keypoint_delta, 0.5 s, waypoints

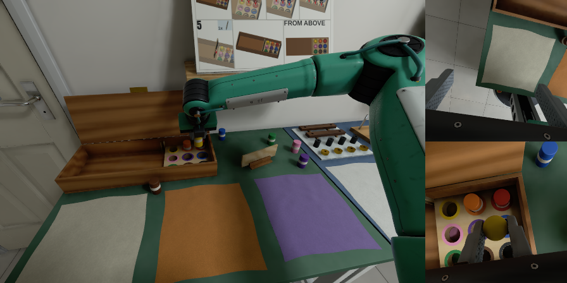R -52 340 502, -7 86 50, 99 -1 16, 30. L -425 104 259, 0 100 0, 98 0 21, 110. Base. Head -12 36. Camera 462, 0 59 81, 100 0 0

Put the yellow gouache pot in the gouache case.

R411520501527500503469500493 L500500500500500500500500500 B500500500 E501500
